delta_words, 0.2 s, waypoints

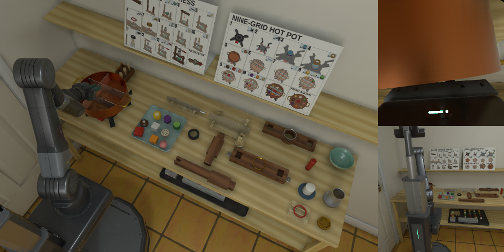R -472 1185 981, 38 53 76, -90 0 44, 15. Base. Camera 1336, 0 85 53, 100 0 0

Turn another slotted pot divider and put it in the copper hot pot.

R right 1 up 20 tipaway 0 open 3 B500500500
